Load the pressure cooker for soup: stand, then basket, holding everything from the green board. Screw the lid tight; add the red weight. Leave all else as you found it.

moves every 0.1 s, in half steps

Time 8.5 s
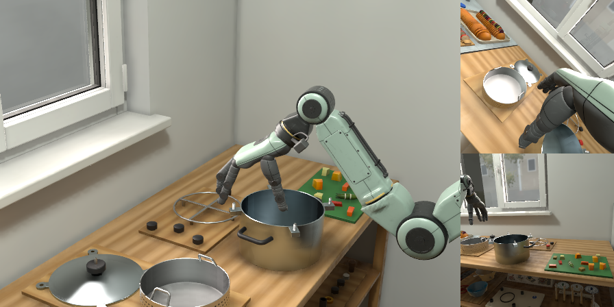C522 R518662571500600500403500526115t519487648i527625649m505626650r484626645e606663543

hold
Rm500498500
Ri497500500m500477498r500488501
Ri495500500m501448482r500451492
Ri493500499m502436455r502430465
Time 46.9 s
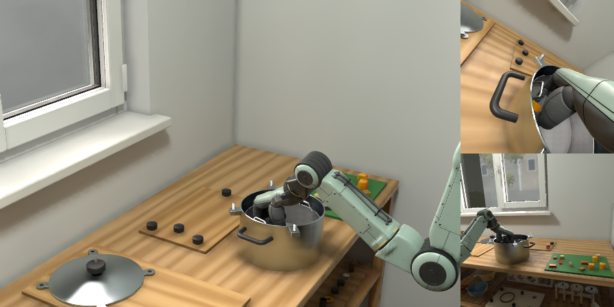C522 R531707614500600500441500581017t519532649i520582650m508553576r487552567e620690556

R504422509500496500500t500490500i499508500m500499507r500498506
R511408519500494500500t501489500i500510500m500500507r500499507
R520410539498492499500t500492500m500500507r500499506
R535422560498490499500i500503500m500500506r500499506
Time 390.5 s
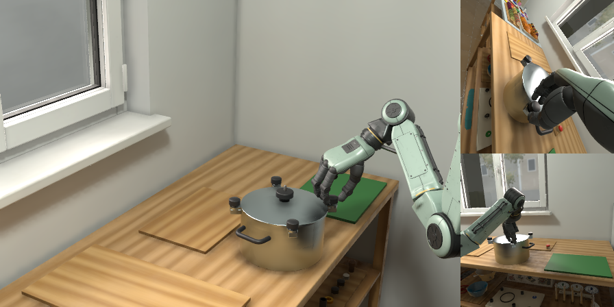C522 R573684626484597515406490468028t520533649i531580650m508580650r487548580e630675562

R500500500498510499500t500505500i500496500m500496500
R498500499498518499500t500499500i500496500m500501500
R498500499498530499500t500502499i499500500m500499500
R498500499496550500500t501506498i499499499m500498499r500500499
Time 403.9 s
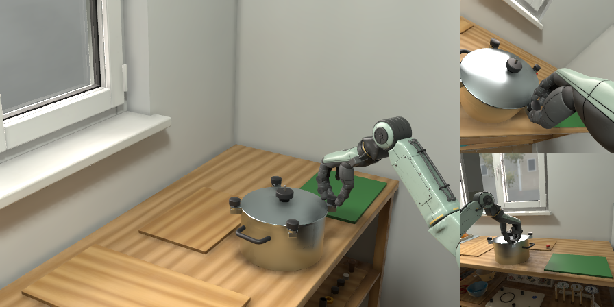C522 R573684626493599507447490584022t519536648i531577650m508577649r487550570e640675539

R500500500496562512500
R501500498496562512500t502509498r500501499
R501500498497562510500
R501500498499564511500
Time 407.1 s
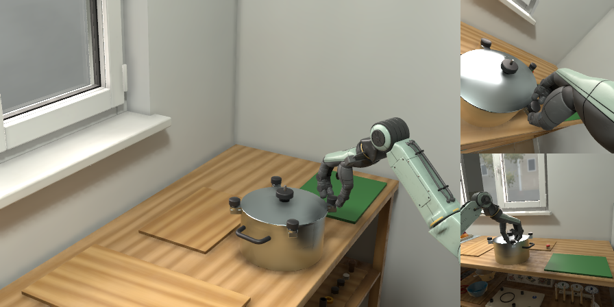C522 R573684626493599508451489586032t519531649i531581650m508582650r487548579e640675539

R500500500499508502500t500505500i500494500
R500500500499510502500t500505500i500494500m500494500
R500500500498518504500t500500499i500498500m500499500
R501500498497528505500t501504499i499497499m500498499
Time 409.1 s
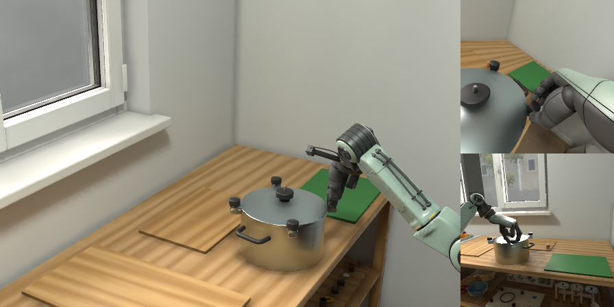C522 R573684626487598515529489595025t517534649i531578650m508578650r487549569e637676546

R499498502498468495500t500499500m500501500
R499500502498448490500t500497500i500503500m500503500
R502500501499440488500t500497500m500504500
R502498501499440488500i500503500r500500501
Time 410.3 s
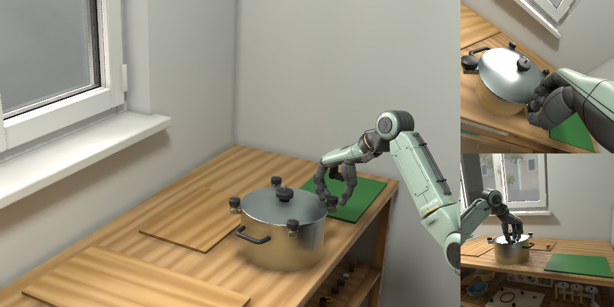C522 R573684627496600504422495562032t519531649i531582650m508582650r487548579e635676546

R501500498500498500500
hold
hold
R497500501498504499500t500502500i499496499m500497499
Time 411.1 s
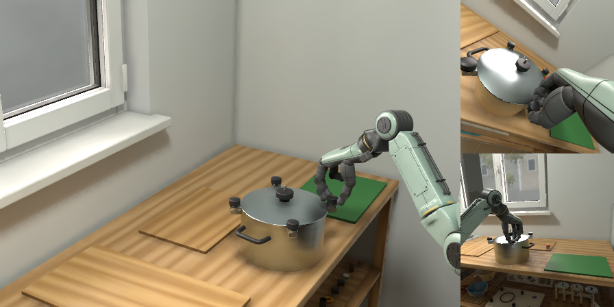C522 R573684626497600503424495565025t519534649i531578650m508577650r487548579e635676545

R500500500500508500500t503522493i498489497m500490496r500501497
R500500500500512500500t504535486i497481494m499483492r500500496
R500500500502518501500t503528490i498485495m499486494
R500500500502528501500t504528490i498485495m499486494r500500497
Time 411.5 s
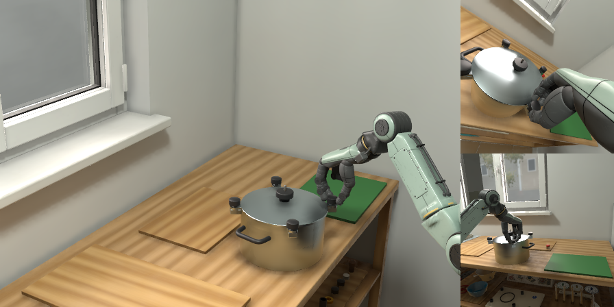C522 R573684626497600504431495572020t518537648i531576650m508576649r487548576e636676544

R500500500500536500500t506532488i497483494m499484493r500500497
R500500500500540500500t507536485i497482493m499482492r500500497
R502500501500542500500t510540483i496480493m499480491r500501497
R502500501500542500500r500501497
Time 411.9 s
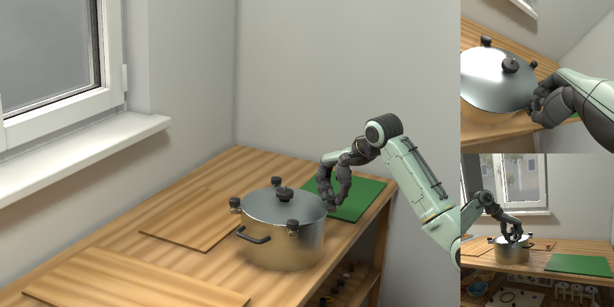C522 R573685626498600504455495589019t514537647i532574649m507576649r487549572e638676543

R502500501501542498500t513539483r500501497
R504500502501544498500r500501497
R504500502500544500500t516539482m500479490
R504500502498542499500
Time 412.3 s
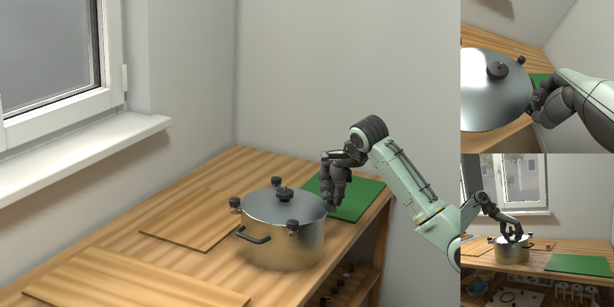C522 R572684626499600506484494599018t512538647i531574649m507576649r487550569e636676546

R504500502498542499500r500502499
R504500500498544499500t518539482
R504500500499544497500
R504500500499544497500t521539483
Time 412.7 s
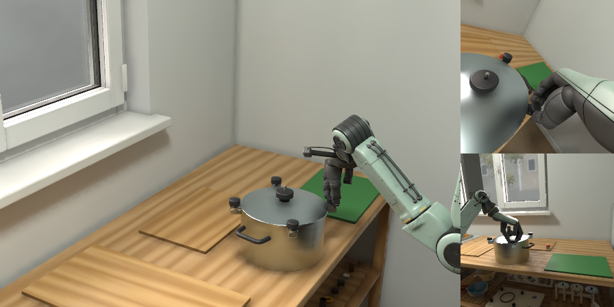C522 R572684626500600506515494599018t510538647i531573649m508577649r487552568e631676551

R504500500498542499500t522539482i496481492
R505500498498528499500t524540482
hold
R504498500498506499500t526540481i496483493m498478489
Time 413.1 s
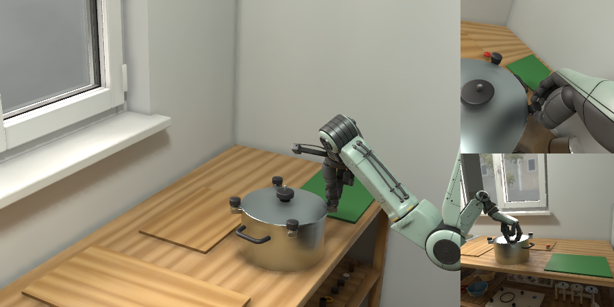C522 R572685626501600505532494595017t509538647i531572649m508577649r487552568e626676553

hold
Rt527541481
hold
Rt517524493i497490497m501488496
Rt501502500i500499500m500499500
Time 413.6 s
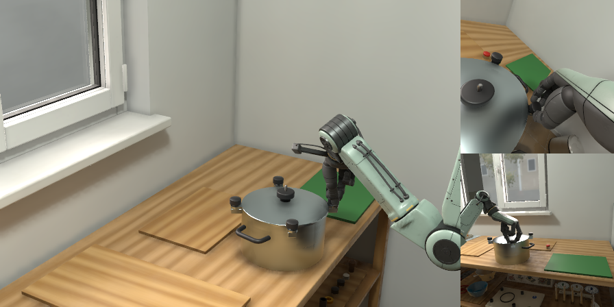C522 R572684626502600505533495594017t509538647i531572649m506576649r487552568e626676553

Rt500499500i500501500m500501500
R502498501
R502498501t502500500i500501500m500501500
Ri500501500m500501500
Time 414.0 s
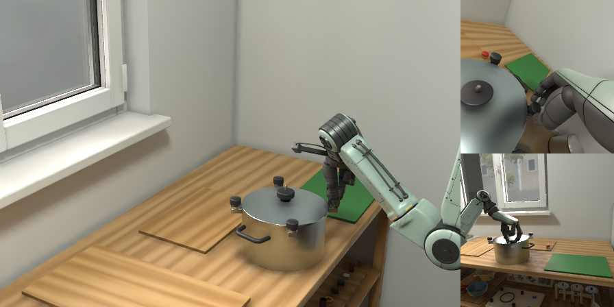C522 R573684626502600505534495594022t507535647i532574649m506578649r487552568e626676554

Rt502497500i500504500m500504500
R500498500t507491500i500510500m501508500r500498505
R500488500t511487500i499513500m501512500r500497508
R499470502t509492501i499509500m502509500r500497508
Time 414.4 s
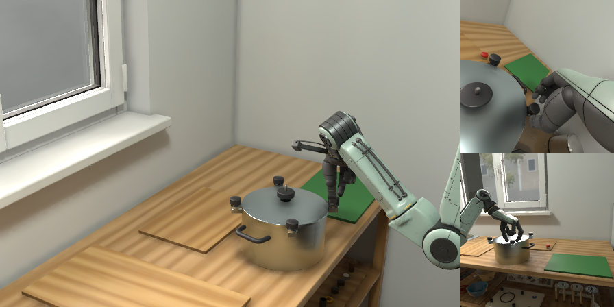C522 R573682626502600505534495594043t516525647i531585649m507588649r487549574e625676554

R487458516502496501500m501504500r500499506
R467456544506490505500t502501501m501499500r500499504
R446464571512486508500i500500501r500500503
R432472591517480511500
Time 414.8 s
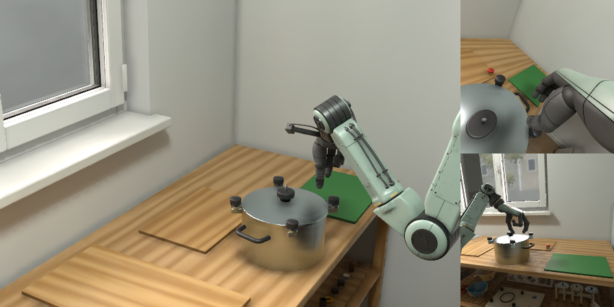C522 R564673638497599511527490596045t519524648i531587650m508588649r487548579e617674561

R427480600519476512500
R423484602515472510500
R423490604511470505500
R423500604506470501500
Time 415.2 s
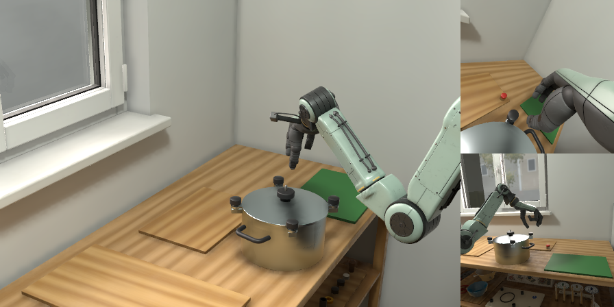C522 R547670661489598517506483598044t519525649i531587650m508588649r487549579e608670572

R424514601502470496500
R432530591496472494500
R442550578493474492500
R454572564491476491500
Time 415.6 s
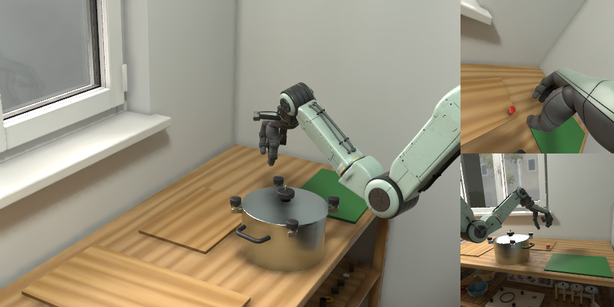C522 R533679680493599511485489598044t519525649i531587650m508588649r487549579e599663586

R463588551489478490500
R473600536488480489500
R483600520487484491500
R491580509493488496500
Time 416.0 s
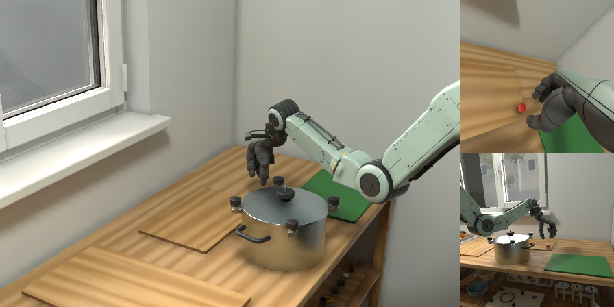C522 R528699687501600500471500596044t519525649i531587650m508588649r487549579e595657594

R498552504498494499500
R501526498
hold
hold
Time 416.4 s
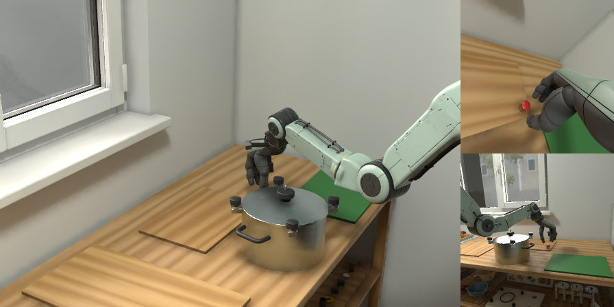C522 R528704687501600500470500595044t519525649i531587650m508588649r487549579e596657594

R498504499i500498499m500501500
R488522505t500503500i500495499m500497500
R478540509500498500500t500504500i500495500m500496501
R481548506t500504500
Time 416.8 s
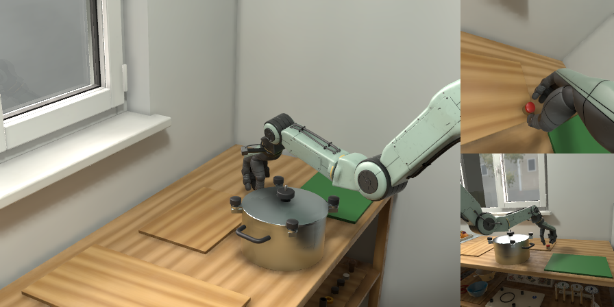C522 R525710688501600500469501595038t519527649i531583650m508585650r487549579e594656595

R492544503t500504500i500496500m500496500
R497528501t500504500i500495500m500494500
R500510500t500504500i500495500
Rt500504500i500495500m500495500
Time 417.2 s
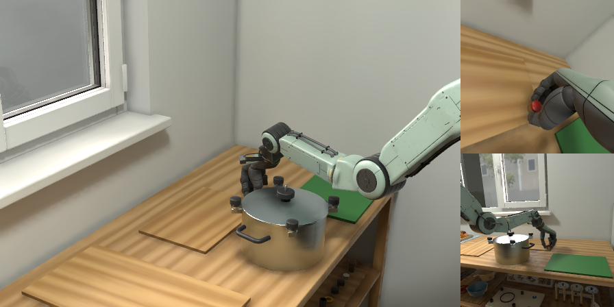C522 R524715688501600500469501595028t520532649i531577650m508579650r487549579e593655596

Rt500504500i500495500m500495500
Rt500504500i500495500m500495500
Rt500499500i499500500m500495500
Rt500499500i500501500m500494500
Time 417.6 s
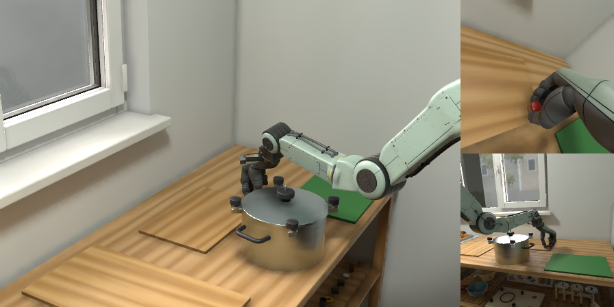C522 R524715688500600500469500595023t519533649i531575650m508574650r487549579e593656595

R500502500t500504499i500497499m500499499
Rt501510498i500494499m500499498r500500497
Rt500509498i499495499m500500499
Rm500498499r500500496
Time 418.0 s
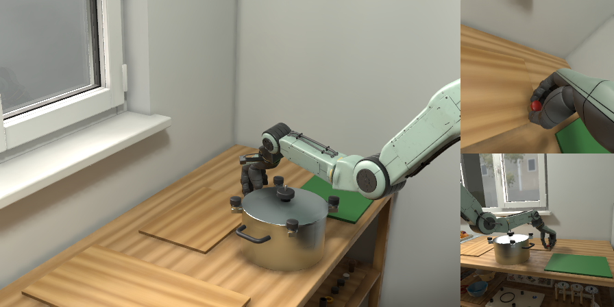C522 R524716688501600500469500595020t519535648i531574650m508574650r487549577e593656595

Rt501507499m500497499r500500497
R500498500r500500497
R500488500t502508499r500500497e501490498
R500474500t502508498i499495499r500501497e501476498
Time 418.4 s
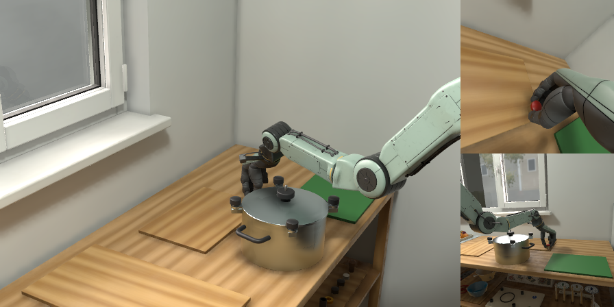C522 R524714688500600500469500595020t519535649i531574650m508574650r487549573e593655595

R500464500r500501497e501464498
R501466498r500501497e501466498
R500478500t501509498i499494498m500497499r500501497e501478498
R500494500t501510498i499493498m500496499e500492500
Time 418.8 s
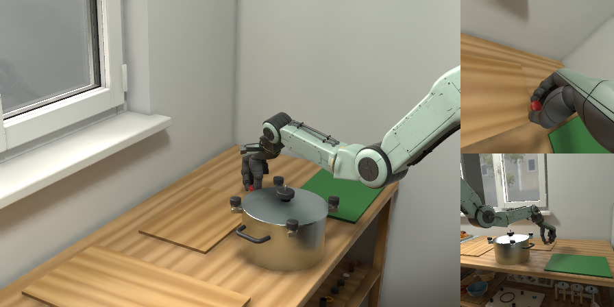C522 R524708688500600500469500595020t520535649i531574650m508574650r487550569e593648595

Rr500501498
Rr500501499
hold
hold
R499470497
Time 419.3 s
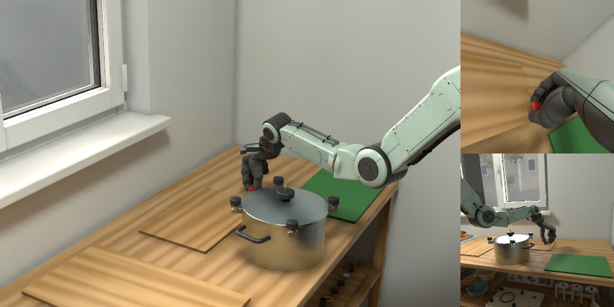C522 R524708688500600500469500595020t519535649i531574650m508574650r487551568e593648595

R502440492
R506416479500498500500
R510404462500496500500
R515406445500494500500
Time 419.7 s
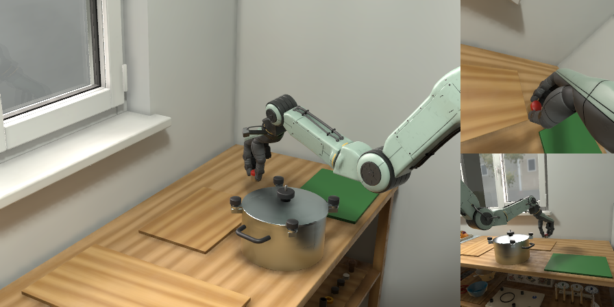C522 R525691684500600501468499595020t519535649i531574650m508574650r487551568e595651593

R517416430498494499500
R523430415498494499500
R526438401498494499500
R529450389498492499500
